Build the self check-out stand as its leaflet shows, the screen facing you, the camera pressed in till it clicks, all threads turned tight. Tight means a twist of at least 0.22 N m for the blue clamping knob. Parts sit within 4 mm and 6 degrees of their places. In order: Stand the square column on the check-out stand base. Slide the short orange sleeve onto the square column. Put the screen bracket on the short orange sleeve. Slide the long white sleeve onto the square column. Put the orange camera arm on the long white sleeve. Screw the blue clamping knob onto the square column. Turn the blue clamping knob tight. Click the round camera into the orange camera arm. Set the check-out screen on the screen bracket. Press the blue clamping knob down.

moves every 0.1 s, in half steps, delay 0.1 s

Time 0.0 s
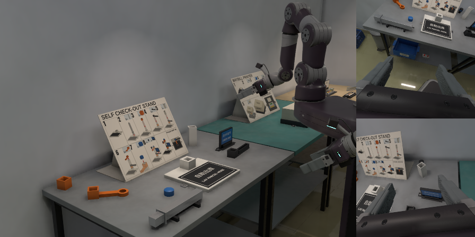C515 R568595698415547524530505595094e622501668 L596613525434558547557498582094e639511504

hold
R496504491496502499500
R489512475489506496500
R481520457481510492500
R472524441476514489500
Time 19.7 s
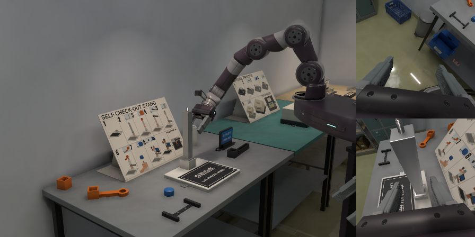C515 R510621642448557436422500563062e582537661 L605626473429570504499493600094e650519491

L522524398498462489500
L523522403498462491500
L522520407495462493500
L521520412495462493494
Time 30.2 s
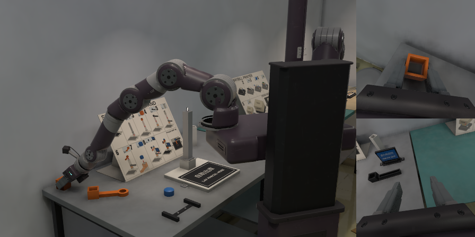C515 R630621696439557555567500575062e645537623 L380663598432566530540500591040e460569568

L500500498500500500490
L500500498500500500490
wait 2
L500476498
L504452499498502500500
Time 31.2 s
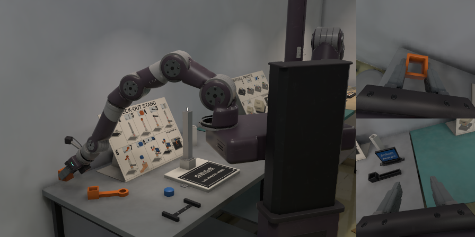C515 R629621696439557555567500575062e645537623 L385651598434566535547501588040e461556567

L587450515500538498500
L591450514502540498500
L591450514502540498500
L589450513502540498500
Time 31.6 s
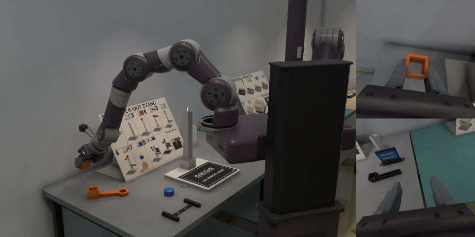C515 R629621696439557555567500575062e645537623 L403640601445567550569501573040e466540563

L590452511500540498500
L590450509500540500500
L592450510502540500500
L592450510502542498500
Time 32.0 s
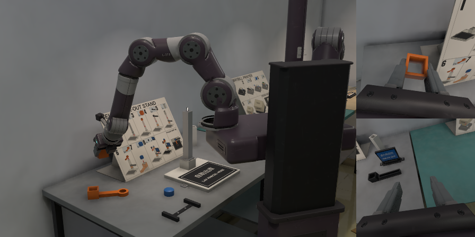C515 R630621696439557555567500575062e645537623 L423630603462567563586501551040e471527560

L592450510500542498500
L592450508500540498500
Re500502500 L593450506500540498500e524450495
L593450506500542498500
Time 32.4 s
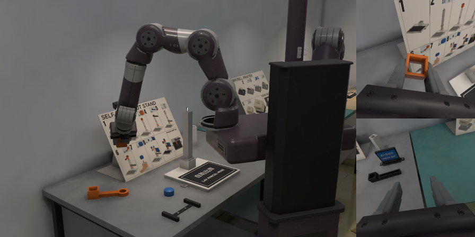C515 R630621696439557555567500575062e645537623 L442619605481567572597501524040e478516558

L591450505502540498500
L593450504502540498500
L593450504500542498500
L593450504500542498500
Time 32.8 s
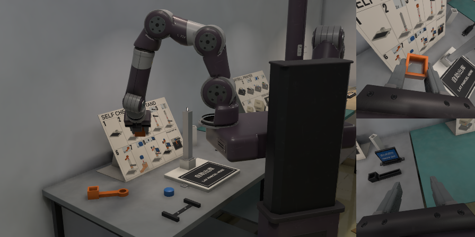C515 R630621696439557555567500575062e645537623 L462609606502567574600501496040e485506557

L593450506500540498500
L596450509500540498500
L599450517500540498500
L597452525500538498500
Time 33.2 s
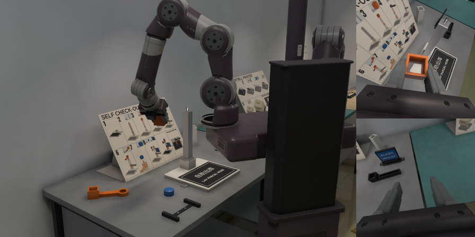C515 R630621696439557555567500575062e645537623 L482599608524568570594501467040e496497558

L595454533500536498500
L589456535502532498500
L572464528503526497500
L551474519503518497500
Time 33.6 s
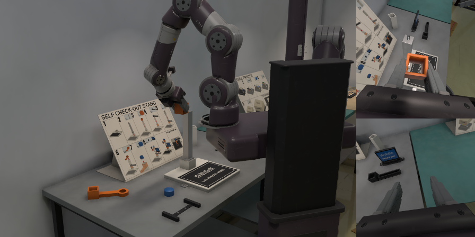C515 R630621696439557555567500575062e645537623 L502589615541568561583500444040e508490561

L525484509502510498500
hold
L500496498
L500498498
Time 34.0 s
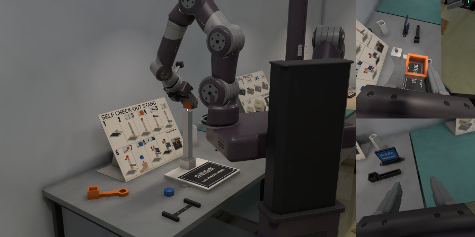C515 R630621696439557555567500575062e645537623 L509586617546567558578500437040e512489561

L500500502
L498500520
Re500502500 L495502540e482502529
L491504559500502500500
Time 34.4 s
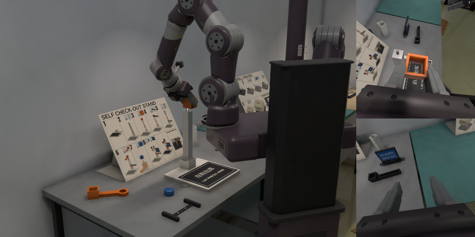C515 R630621696439557555567500575062e645537623 L509586621547567558578500437040e511489562

L489506571
L492508566
L493510552
L494518529
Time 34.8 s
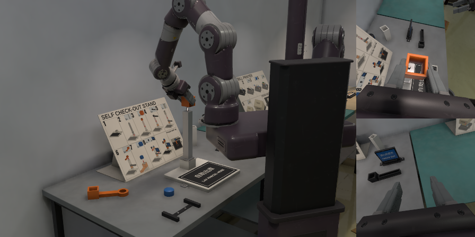C515 R630621696439557555567500575062e645537623 L507588635548567557577499436040e506492572

L498528508
L498528500
L498522498
L498518498
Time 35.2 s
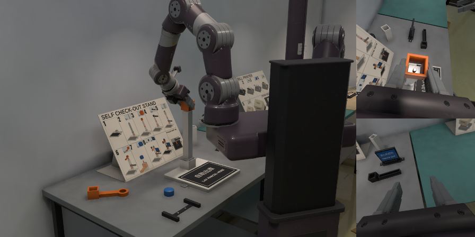C515 R630621696439557555567500575062e645537623 L507594638547567557577500437040e503496577

L500516498
hold
L501502496
hold
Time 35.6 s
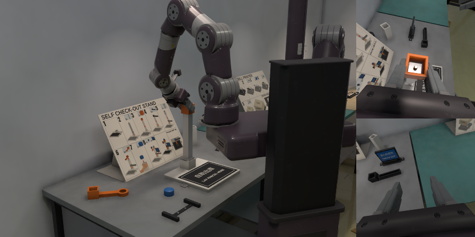C515 R630621696439557555567500575062e645537623 L507597638547567558577500437040e502498579

hold
L498520498
L498542498
L498554500
L498558498
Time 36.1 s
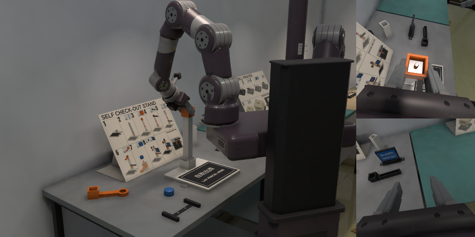C515 R630621696439557555567500575062e645537623 L507602638547567557577500437040e499501581

L501560496502500500500
L501562496
L499562496
L498560498
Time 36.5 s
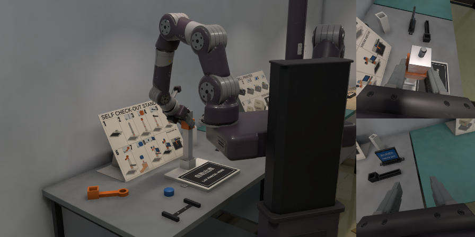C515 R630621696439557555567500575062e645537623 L507615638548566558577500436040e494512587

L498560498
L500560498
L501562496
L498560498
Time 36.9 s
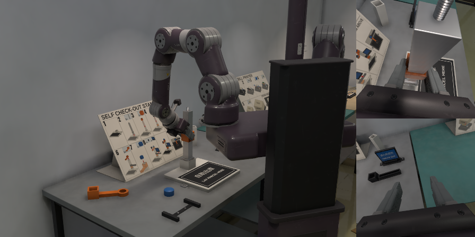C515 R630621696439557555567500575062e645537623 L507629638548566558577500436040e489523591

L498560498
L498554498
L500542498
L500528498
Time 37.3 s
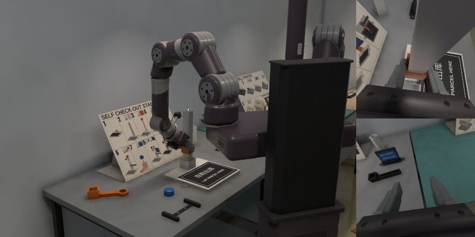C515 R630621696439557555567500575062e645537623 L507642637548566558577500436040e486536595

L500520498
L500516498
L500510500
hold
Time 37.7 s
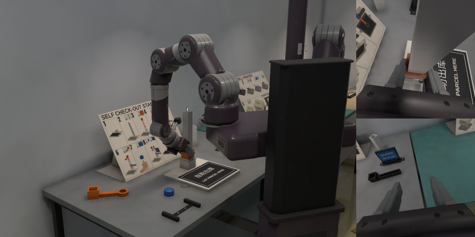C515 R630621696439557555567500575062e645537623 L507647637548566558577500436040e485540595

hold
hold
L502504500498500502527
L502502500
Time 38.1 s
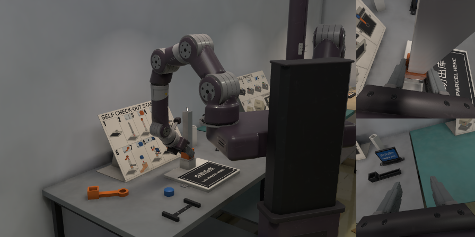C515 R630621696439557555567500575062e645537623 L507647637548566558577500436040e485541595

L500498500
L498494498502500500500
hold
hold
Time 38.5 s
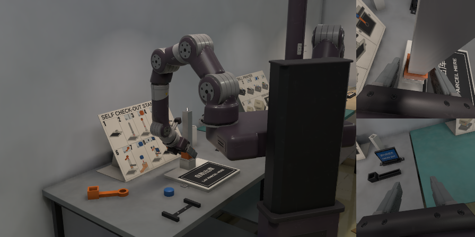C515 R630621696439557555567500575062e645537623 L507647638548567557577500436067e486540596

hold
hold
hold
hold
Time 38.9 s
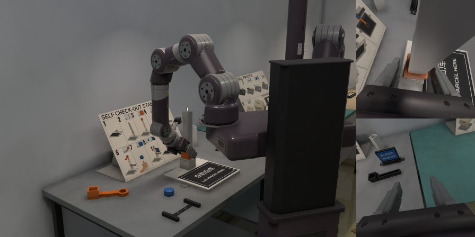C515 R630621696439557555567500575062e645537623 L507647638547566558577500436067e486540595

hold
R497504487500492498500 L492488488
R491510474500482498497 L484478478
R488514461499474496500 L480468471
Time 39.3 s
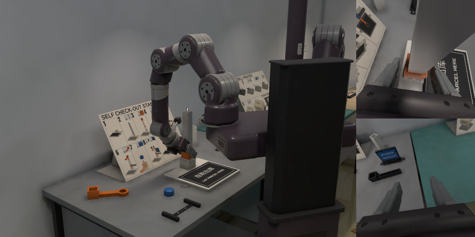C515 R629622695438558553565499576062e645537623 L506646637547566558577500436067e485539595

R483520453499468496497 L476464468
R482524449499464496500 L478468471
R482522449499462494500 L484476478
R484522450497462493500 L492486488
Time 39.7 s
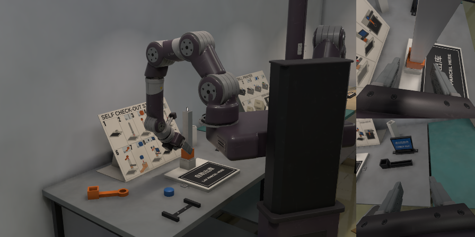C515 R626626686430560538546498589058e646540624 L501639631547566558577500437067e482533589

R485524448497464493497 L497496495
R485524448499464494500
R485522448499464496500
R485522448497462495500
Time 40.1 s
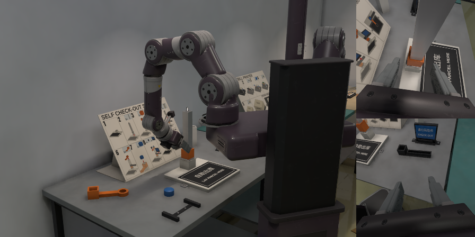C515 R623632675425564517520497598055e647542625 L500638629547566558577500436067e481531587

R487522448497462493496
R487522448499464494500 L500498498
R487522448499464494500
R489522448497464493500
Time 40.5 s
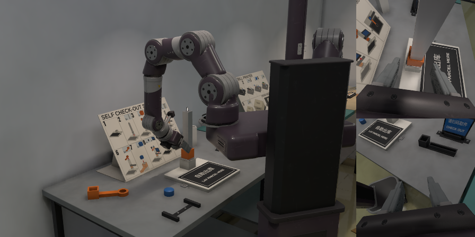C515 R620637664426567496493498600051e645544627 L500638629547566558577500436067e481531587

R490520453497466495500
R492516461499472496500
R494512472499480496497
R498506483
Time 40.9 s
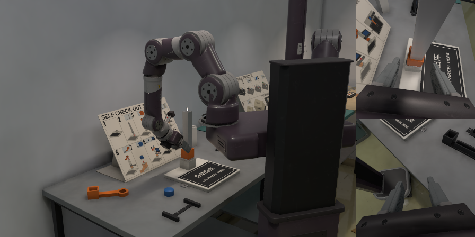C515 R618642654432570478469500595051e642546629 L500638629547566558577500436067e481531587

R500500492500496500500
hold
hold
hold
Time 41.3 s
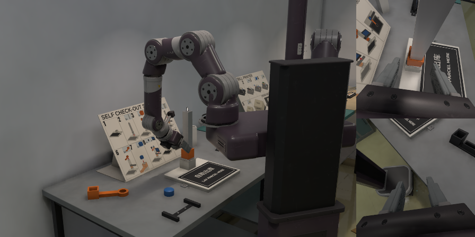C515 R617643652434571474464500593048e641546629 L500638629548566558577500436067e481531587

hold
hold
hold
R498498498
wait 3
B501498503
B503493512
R500500500 B506487525
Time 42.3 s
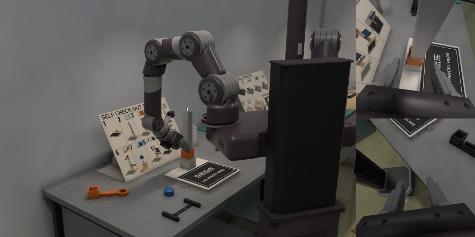C515 R616642653434571474463500593048e641546630 L500638629547566558578500437067e481531587

B510480539
B513473551
B516468560
B518465568
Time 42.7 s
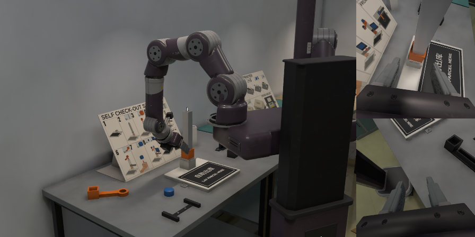C515 R610642664438571465451500587048e638546642 L498638625539566564585500447067e484531582

B520463572
B520462574
B520462574
B519463571
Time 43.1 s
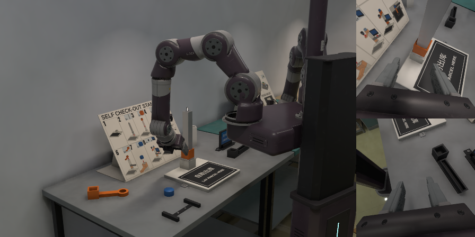C515 R597643682447571453433500575048e629546666 L496638619524566571594500467067e491531574

B518466566
B515470557
B512476546
B509482534
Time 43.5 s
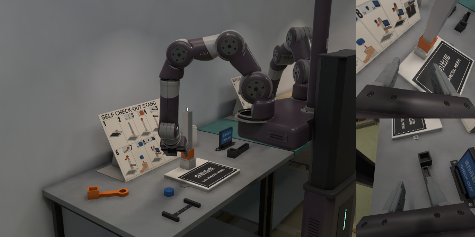C515 R583643694457570443421500561048e616546685 L495638614511567574599500486067e500531568

B506489521
B502495509
hold
hold
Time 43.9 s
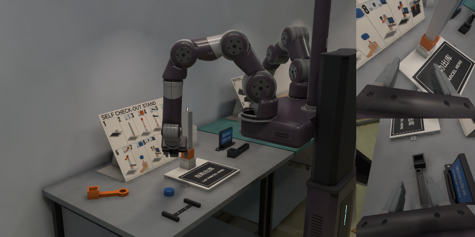C515 R578643697460570441417500556048e611546692 L495638612507566574600500491067e503531566

hold
hold
R500502500
R496514499
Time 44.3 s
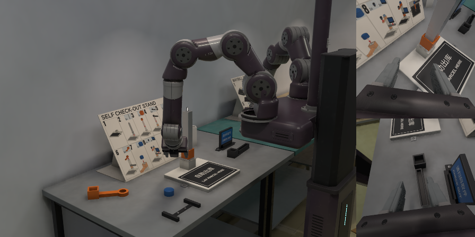C515 R578643697460571441417500556048e611546692 L495638612507566574600500491067e503531567

R492526498
R492532500502498500500
R492530500
R496518501
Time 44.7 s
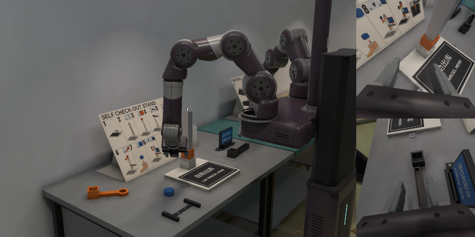C515 R576649697461571441417500556048e610551693 L495638612507566574600500491067e503531567

R498504500500500500500
hold
hold
R494508489
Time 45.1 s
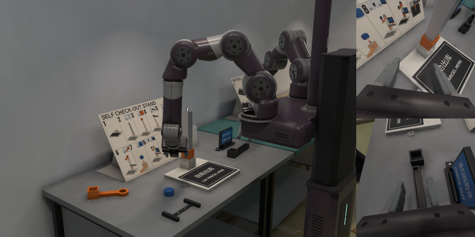C515 R575650697461571441417500555048e609553693 L495638612507566574600500491067e503531567

R486520479
R480530471
R479536467502502500500
R480534469
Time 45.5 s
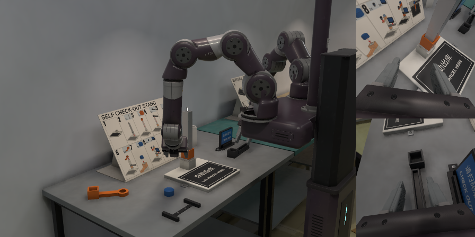C515 R572655692461571441417500555048e607556692 L495638612507566574600500491067e503531567

R485528474
R488522479500500500500
R492518482
R496510489
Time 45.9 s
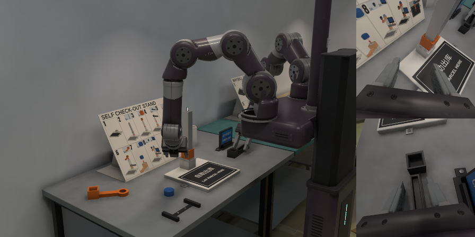C515 R568662687461571441417500556048e604560690 L495638612507566574600500491067e503531567

hold
hold
R502498500500500500460
R500498500500500500460
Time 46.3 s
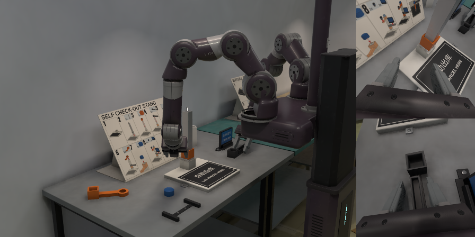C515 R568662686460571441417500556048e603561690 L495638612507566574600500491067e503531567

R500498498500500500460
R502498498500500500474
hold
hold
hold
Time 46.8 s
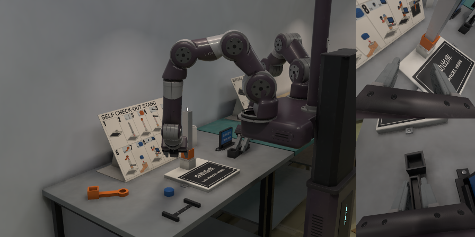C515 R568662687461571441417500556026e603561690 L495638612507566574600500491067e503531567

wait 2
R500476498
R498450498
R492434488
R483426474500502500500
